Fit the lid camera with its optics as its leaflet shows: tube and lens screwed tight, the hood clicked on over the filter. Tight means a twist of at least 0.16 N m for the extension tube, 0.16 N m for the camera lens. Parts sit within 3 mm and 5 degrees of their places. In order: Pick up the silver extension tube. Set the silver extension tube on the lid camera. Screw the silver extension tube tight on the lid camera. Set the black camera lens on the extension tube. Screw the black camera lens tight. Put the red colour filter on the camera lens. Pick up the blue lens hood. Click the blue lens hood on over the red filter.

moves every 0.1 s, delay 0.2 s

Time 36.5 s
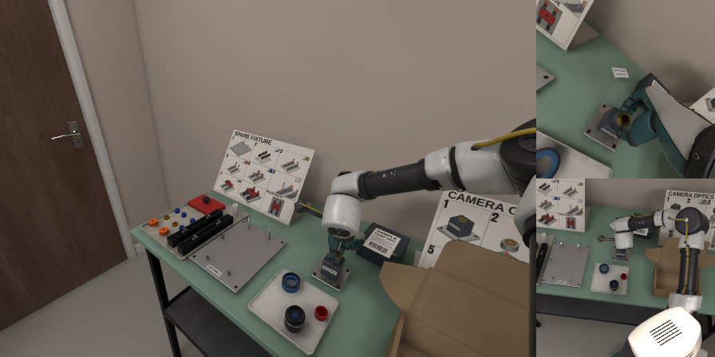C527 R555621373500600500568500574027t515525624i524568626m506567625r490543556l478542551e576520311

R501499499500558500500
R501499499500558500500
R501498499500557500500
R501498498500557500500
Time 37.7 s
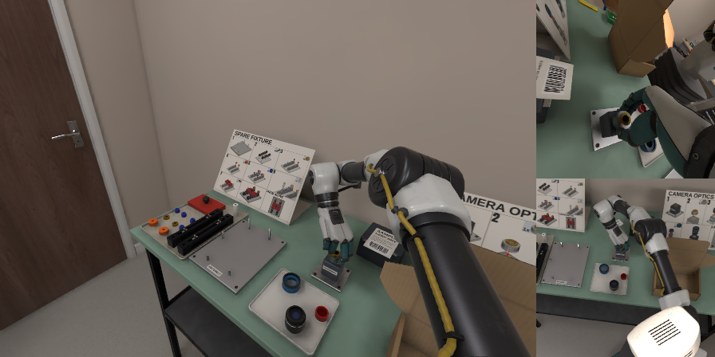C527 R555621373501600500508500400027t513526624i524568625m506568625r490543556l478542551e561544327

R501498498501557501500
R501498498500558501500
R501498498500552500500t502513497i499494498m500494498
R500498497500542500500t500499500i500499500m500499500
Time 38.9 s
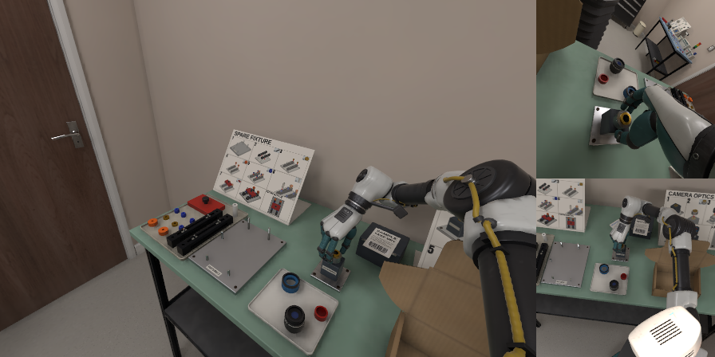C527 R555621373500600500421500438041t514519624i524575626m506575625r490540561l478541555e577543321

R499498498500444500500r500500502
R499498498500443499500r500500502l500500502
R500497498500443499500r500500502
R500498497500443499500r500500502
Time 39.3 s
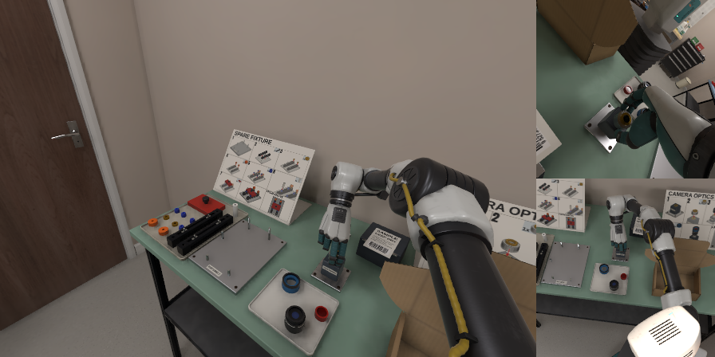C527 R555621373499600500485500401040t515520624i524574626m506574625r490540563l478539559e562544327

R500498498500443500500
R500498498500443499500r500500501
R500497499500443499500
R500497499501443500500
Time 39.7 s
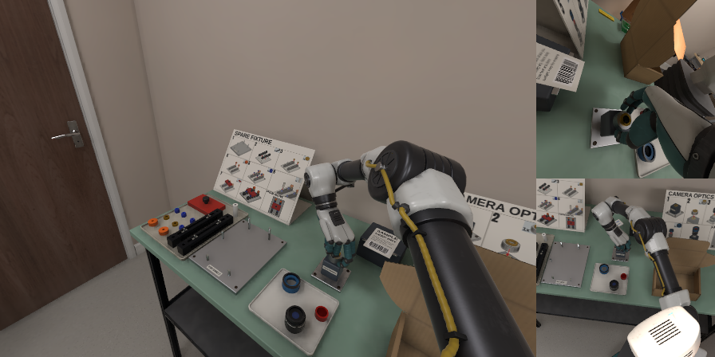C527 R555621373499600500559500419040t515520624i524574626m506574625r490540566l478539560e555534326

R500497498501444500500
R500498498500444500500
R499498498500444499500
R499498499500444500500
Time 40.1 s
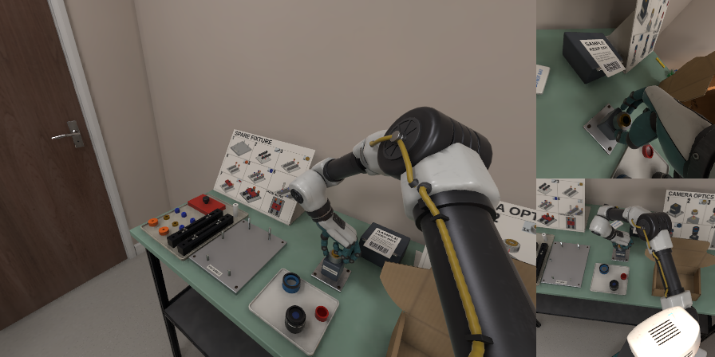C527 R555621373500600500599500485040t515520624i524574626m506574625r490540566l478539560e558523320

R499498499501444500500
R500498498500443500500
R500498498501449500500t500504500i500494500m500495500
R500498499501460500500
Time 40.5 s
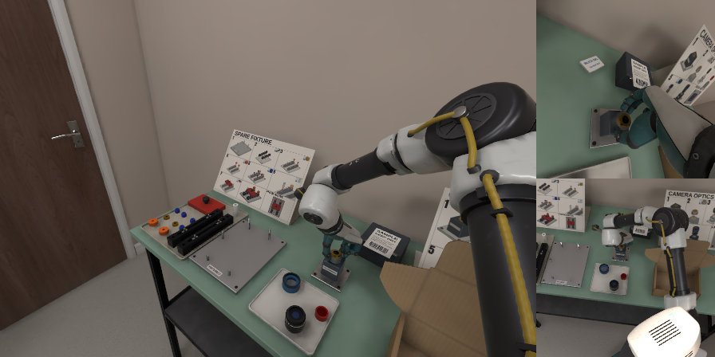C527 R555621373500600500581500559040t515520624i524574626m506574625r490540566l478539560e575520311

R499499499501475500500t500504500i500494500m500495500
Rt500504500i500495500m500495500
R498498499500505499500t501504499i499496499m500498499l501500499
R498498499500518500500t501516496i499491497m500493497r500501498l501500498
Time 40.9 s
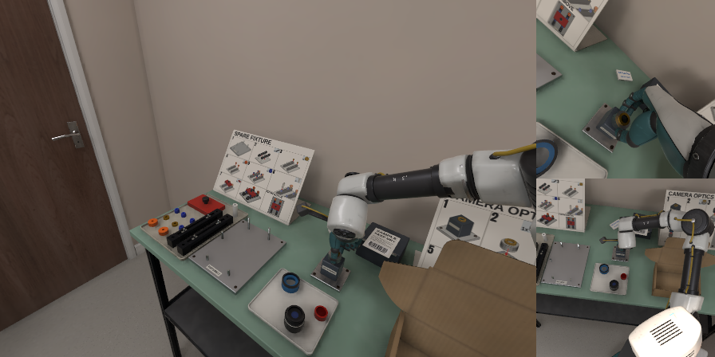C527 R554621373499600500544500590031t515523624i524569626m506569626r490540566l478539560e592529305

R499498499500531500500t503527491i498485495m500489495r500500497l501500497
R500498499500544500500t504529490i498484495m500488495r500500497
R500498500500553499500t505526492r500500497l501500497
R500498500500556500500t505521494i498487497m500491497r500500497
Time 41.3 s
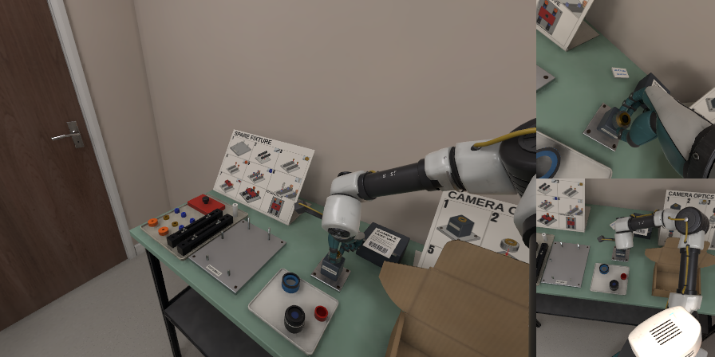C527 R555621373500600500568500574026t513526623i524567625m506566624r490540564l479539558e575520311

R500498500500557500500t506524492i497486496m499490496r500500497l500500498
R501498499500557500500t508526492m499489496r500500497l500500498
R500498500500557500500l500500498
R501498499500557500500t508525492m500491497r500501497l500501498
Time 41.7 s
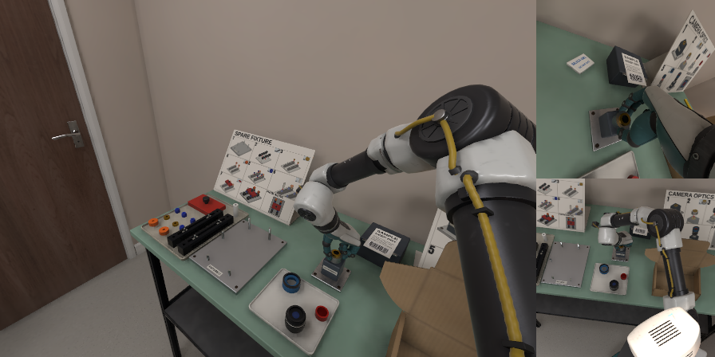C527 R555621373500600500600500506026t512526624i524567625m506566624r490540560l479539555e558522320

R501498500500557500500t507524493i498487496l500501498
R501498500500557500500t507523493m500492497
R501498500501557501500t507522493i499488496r499501499l500501499
R501498499501558501500t507521494
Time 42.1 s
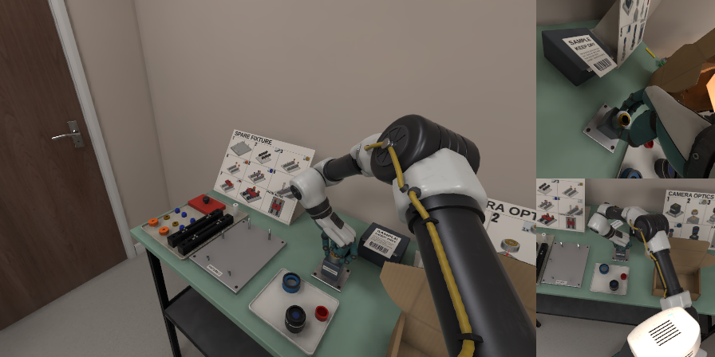C527 R555621373501600499576499435026t513526624i523567625m505566625r490541557l479540552e555534326

R502498499501557500500r500502499l500501499
R502498499500557500500t507521494i498486496
R502498499500557501500t507522493
R503498499501558501500
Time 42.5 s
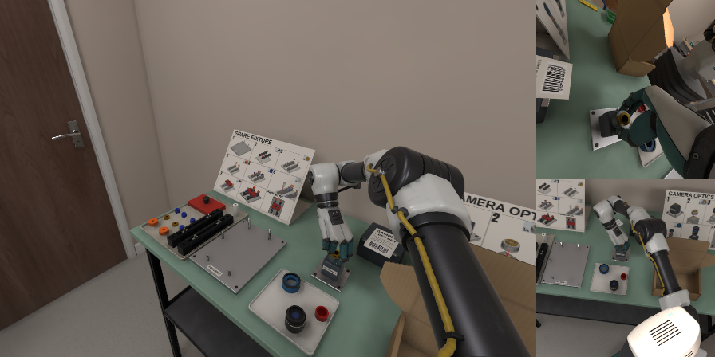C527 R554621373501600500508500400026t514526624i524567625m505566625r490542556l478541551e561544327

R503498498501557500500
R503498498501558500500t506523493i497485496m500491497
R502498497500551501500t503512497i499492498m500495498
R502498497500541501500t500499500i501500500m500499500
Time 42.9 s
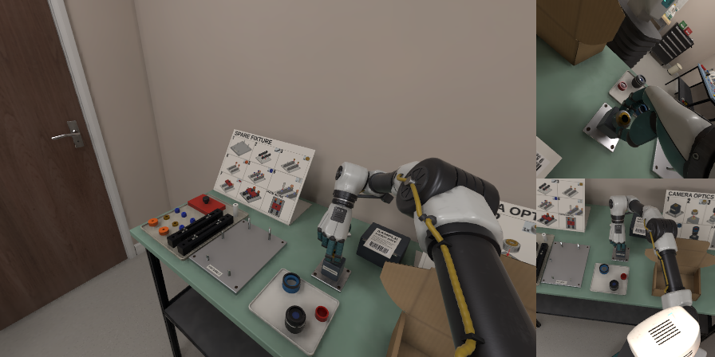C527 R554621373501600500436500423026t514526624i524568625m505566625r490543556l478541551e576543322

R501498497501526501500t500498500i500502500m500502500
R501498497501513500500t501496500i500504500m500504500
R500498498t502495500i499506500m500506500r500499502l500499501
Rt502495500i500504500m501506500r500497503l501498505
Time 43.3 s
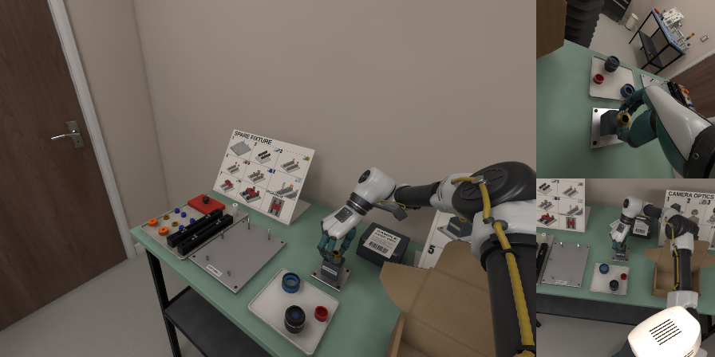C527 R554621373500600500407500463030t513524624i525570626m505568625r490543556l478541551e587542314

Rt501498501r500498506l500499504
Rm501501500r500499504l500499503
Rl501499504
R500497497i499500500r500500502l501499504
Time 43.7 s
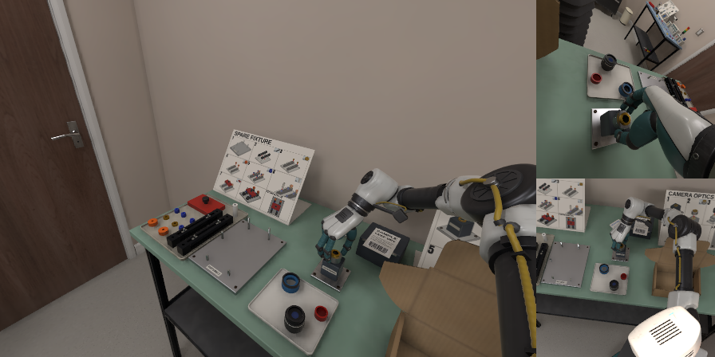C527 R554621373500600500407500464040t515519624i524574626m506575625r490540561l478540555e587542314

R500497497
Rr500500502
Rr500500502l500500501
Rr500500502
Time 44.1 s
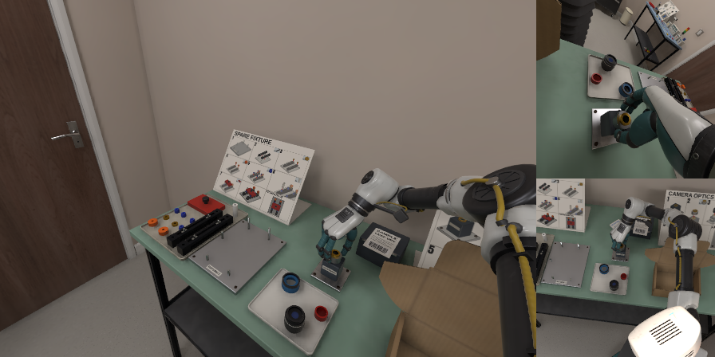C527 R555621373500600500407500464040t515519625i523574626m506574625r490540564l479539559e588542314

Rr500500502
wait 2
R500498498500497500500
R500498498500488500500
R500498498500476500500
R499498498500462500500
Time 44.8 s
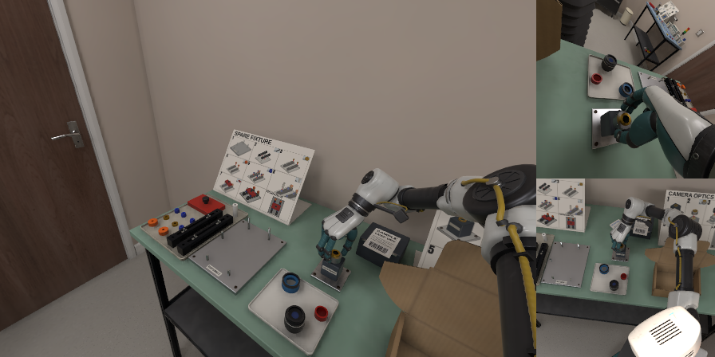C527 R555621373500600500408500462040t515519625i523574626m506574625r490540566l479539560e586542315

R499498498500451500500
R498498499500444500500
R499498498500443500500
R499498498500444499500
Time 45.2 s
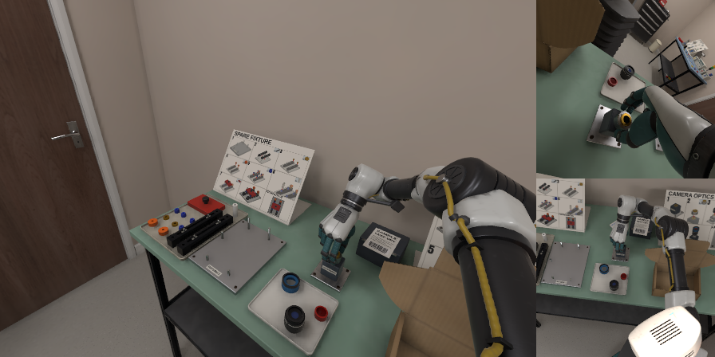C527 R555621373500600500441500419040t515519625i523574626m506574625r490540566l479539560e570544324

R500498497500443499500
R500498498500444499500
R500498498500444500500
R500498498500444500500
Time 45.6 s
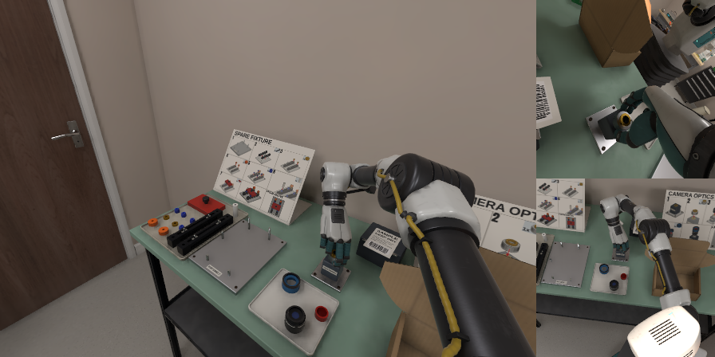C527 R555621373500600500515500401040t515519625i523574626m506574625r490540566l479539560e558541327

R500497498501443499500
R500497499501444499500
R500497499500443500500
R500498499500443500500
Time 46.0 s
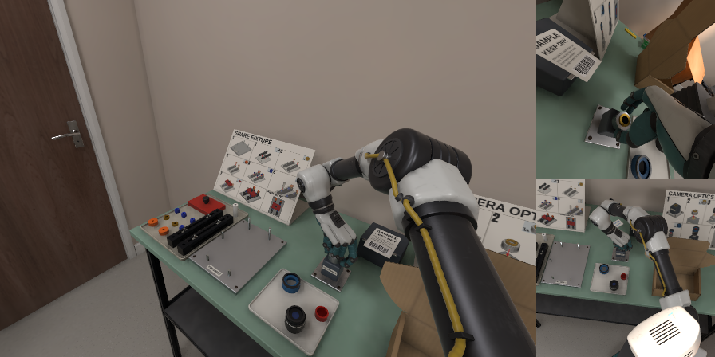C527 R555621373500600500580500440040t515519625i523574626m506574625r490540566l479539560e555529323

R500498499500444500500
R499498498501445500500
R499498498501444500500
R499498498501444500500
